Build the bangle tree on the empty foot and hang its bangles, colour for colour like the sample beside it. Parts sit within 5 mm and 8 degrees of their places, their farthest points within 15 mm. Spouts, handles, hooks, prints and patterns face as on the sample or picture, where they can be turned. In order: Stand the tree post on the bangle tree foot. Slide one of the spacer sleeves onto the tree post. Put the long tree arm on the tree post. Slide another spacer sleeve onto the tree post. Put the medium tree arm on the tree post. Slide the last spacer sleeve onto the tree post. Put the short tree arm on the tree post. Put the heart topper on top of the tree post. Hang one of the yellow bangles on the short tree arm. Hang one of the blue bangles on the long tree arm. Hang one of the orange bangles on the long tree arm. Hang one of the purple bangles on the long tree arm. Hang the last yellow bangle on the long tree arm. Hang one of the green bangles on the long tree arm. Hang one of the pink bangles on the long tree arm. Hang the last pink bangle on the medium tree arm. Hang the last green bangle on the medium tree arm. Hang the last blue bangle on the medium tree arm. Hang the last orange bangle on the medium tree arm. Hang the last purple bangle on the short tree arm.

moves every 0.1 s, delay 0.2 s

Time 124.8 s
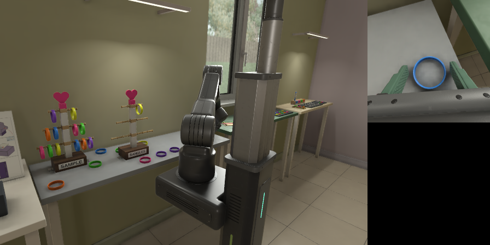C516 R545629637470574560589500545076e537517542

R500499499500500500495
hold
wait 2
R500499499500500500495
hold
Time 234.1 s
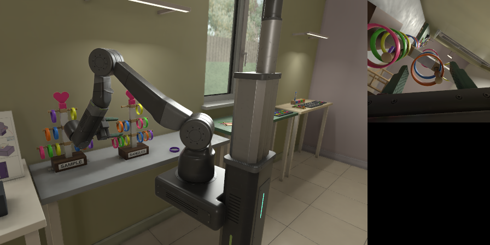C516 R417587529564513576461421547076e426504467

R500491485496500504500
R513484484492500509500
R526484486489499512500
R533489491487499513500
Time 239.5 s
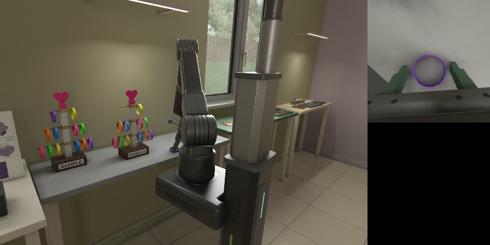C516 R487630558463593502506500600076e502488523

hold
R500499499500500500495
hold
R500500499501500500495
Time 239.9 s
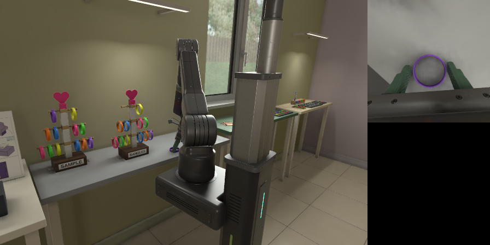C516 R487630558463593502506501600062e502488523

hold
hold
hold
R500495499500500500495
R500488498
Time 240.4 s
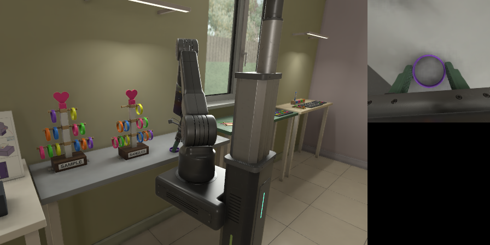C516 R487630558463593502506500600060e502488523

R495478494501499497500
R487469487503498492500
R479465480505496487500
R474467475506495485500
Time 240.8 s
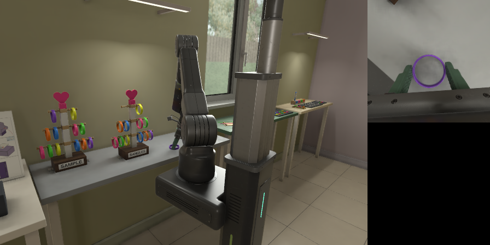C516 R486624556466594503505499600060e501484519

R472471473506495484500
R472472473507496484500
R472472473508496484500
R473472473508495484500
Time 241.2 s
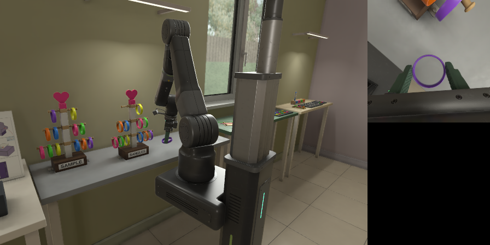C516 R475610546487599509496490599060e489472498

R473473474508495484500
R472474475509496485500
R471475476509496485500
R471476479509496485500
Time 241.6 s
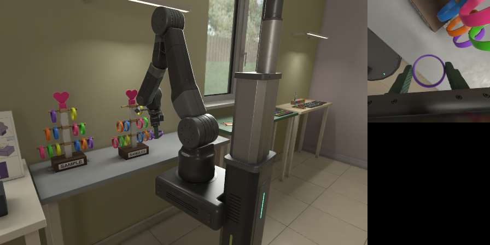C516 R463599535509597521486480597060e483465479

R470476481509496485500
R470476483510497485500
R469477484510497485500
R469477485510496485500
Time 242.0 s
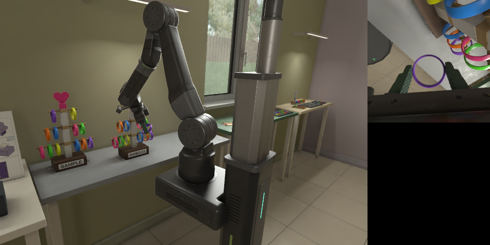C516 R450588525528589536474471592060e477464468

R468477486510496485500
R468478488510497485500
R468479491510497485500
R468480495510496485500
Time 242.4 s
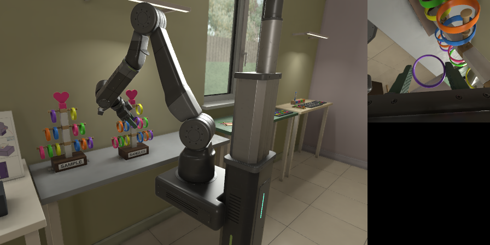C516 R437578519544574551462464585060e467467461

R469481502510496485500
R471482510510497485500
R477483516509497486500
R484486521508498488500
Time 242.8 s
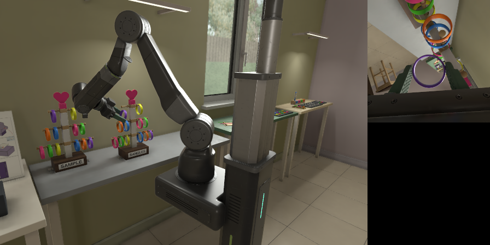C516 R423570518555554563450461577060e454474458

R491489520507498491500
R496492515505498494500
R499495509503499497500
hold
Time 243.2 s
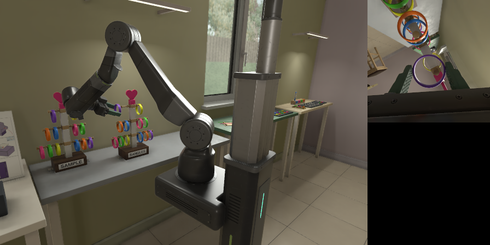C516 R416564526561537570441462571060e445482461

hold
R502499500500500500500
hold
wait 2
R503499501
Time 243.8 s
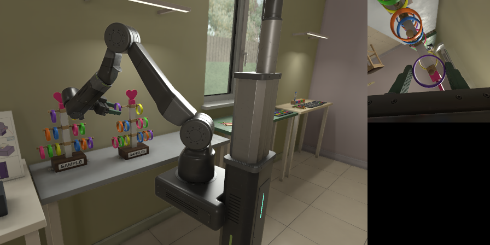C516 R415564527561535571440462571060e444483462

hold
hold
hold
R507501505
R513503511
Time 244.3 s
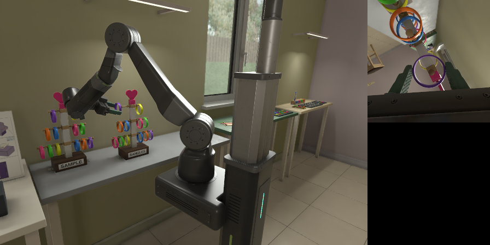C516 R416564528561535571440462571060e444483462

R518505515500500499500
R518506515
R512507510
R506508505
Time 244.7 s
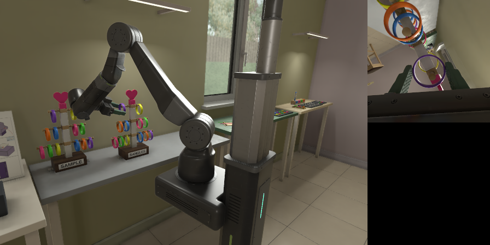C516 R421565532562534571440462571060e445482465

hold
R502501500
hold
hold
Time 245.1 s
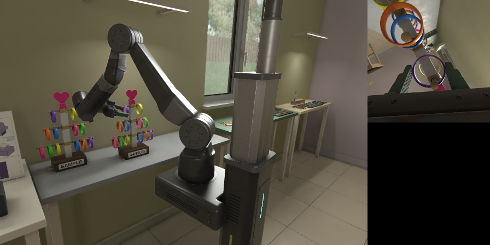C516 R423568534562534571440462571060e445483467

hold
R501500500500500500520
hold
hold
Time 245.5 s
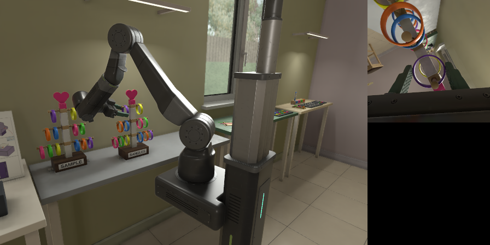C516 R423568534562534571440462571060e445483467

R501499500
hold
hold
R499498498
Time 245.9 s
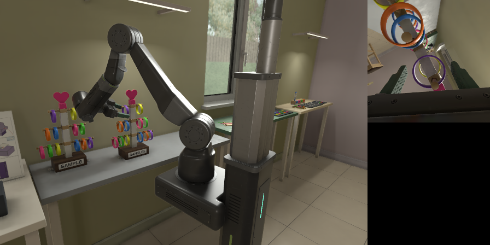C516 R423568534562534571440462571080e445483467

R495496492500499501500
R492491483501499502500
R492485471502498505500
R493481462504497508500
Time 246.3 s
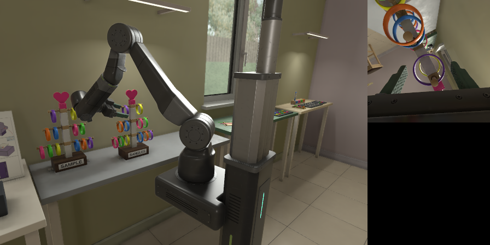C516 R421567532561535571440462570080e445483466

R497478456505497511500
R499478454505497512500
R502478454505496512500
R502480457505496511500
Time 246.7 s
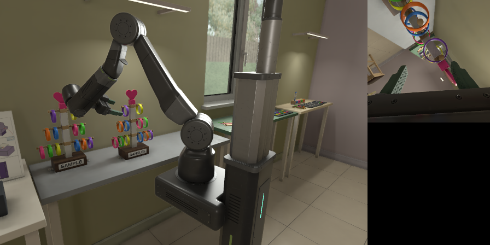C516 R419559516553538576442450565080e451476456

R503483463504497509500
R502486471503498507500
R502490481502499505500
R502494489501500503500
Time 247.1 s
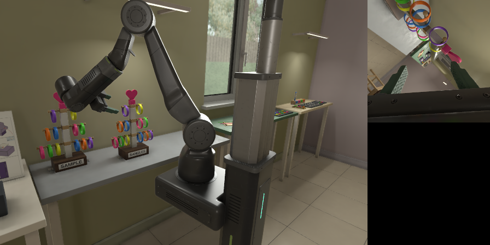C516 R419551498543540581447438558080e462469445

R502498495
R501500499500500501500
hold
R501499501
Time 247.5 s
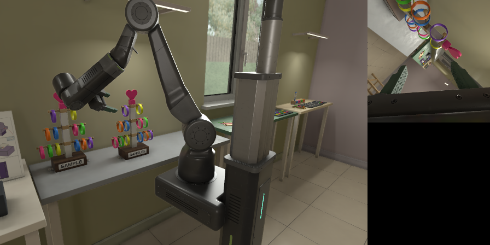C516 R420549494541540582450435557080e465467442

hold
hold
hold
hold
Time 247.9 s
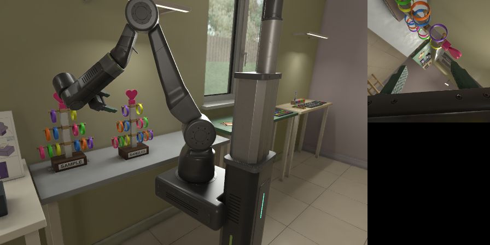C516 R419549494540540582450435557080e465467442

hold
hold
hold
hold
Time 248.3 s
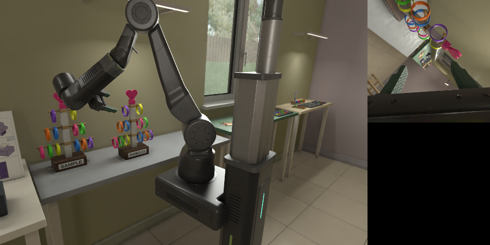C516 R419549494540540582450435557080e465467442

done
